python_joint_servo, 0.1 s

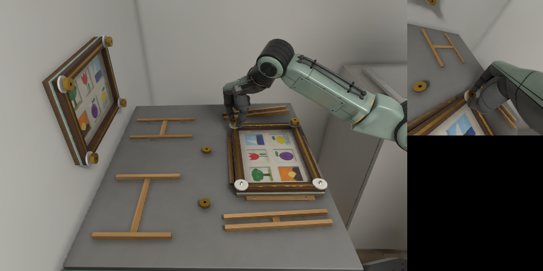R joints -25 26 90 -23 -84 34, 694 213 833, 2 -1 -100, 97 -23 2, 9, tips 21 35 148, 22 73 150, 8 54 84, -14 50 75. Torso joints 583. Base. Camera 186 765 1306, 63 -52 -58, -66 -75 -4
arm.servo_j([-0.435, 0.447, 1.570, -0.400, -1.471, 0.594])
arm.gripper.move(0.009)
arm.move_thumb(0.021, 0.035, 0.148)
arm.move_index(0.022, 0.073, 0.150)
arm.move_middle(0.008, 0.054, 0.084)
arm.move_ring(-0.014, 0.050, 0.075)
torso.move(0.583)
base.move(0.000, 0.000, 0.000)

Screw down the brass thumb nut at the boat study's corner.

arm.servo_j([-0.436, 0.448, 1.571, -0.401, -1.472, 0.595])
arm.gripper.move(0.015)
arm.move_thumb(0.022, 0.031, 0.148)
arm.move_index(0.021, 0.078, 0.150)
